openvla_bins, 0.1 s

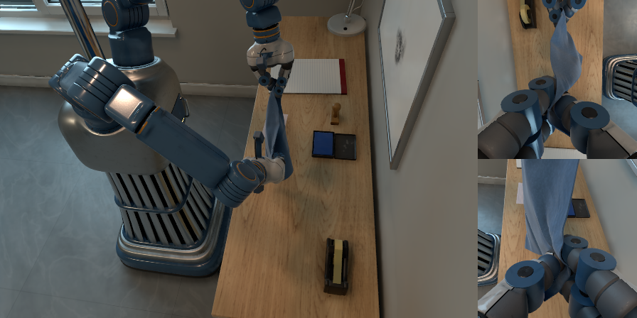R 82 12 940, 40 -17 90, 91 11 -39, 0, tips 0 -3 115, 17 9 120, -18 8 119. L 88 -177 924, 20 81 55, -95 3 31, 0, tips 0 4 116, 17 -8 120, -17 -9 120. Camera 1811, -9 -62 -78

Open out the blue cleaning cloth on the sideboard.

131 128 121 117 133 129 0 128 128 128 128 128 128 128 128 128 133 126 131 127 131 125 0 128 128 128 128 128 128 128 128 128
